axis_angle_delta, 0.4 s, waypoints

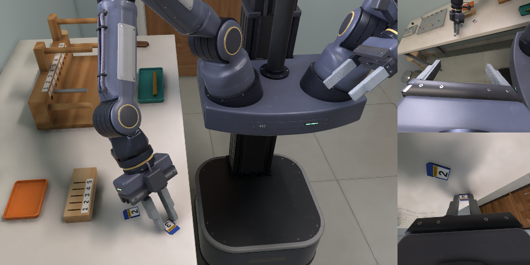R 488 -349 816, 41 34 -85, -65 76 -1, 23. L 340 20 1008, 26 -76 -59, -91 1 -41, 110. Camera 938 -331 1437, -75 8 -66, 9 100 1

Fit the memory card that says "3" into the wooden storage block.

right position: -0.1 -0.3 1.8; rotation: 0.48 0.23 -0.85 7.3; gripper: 1.3
left position: 0.0 0.0 0.0; rotation: -0.52 -0.85 -0.07 0.1
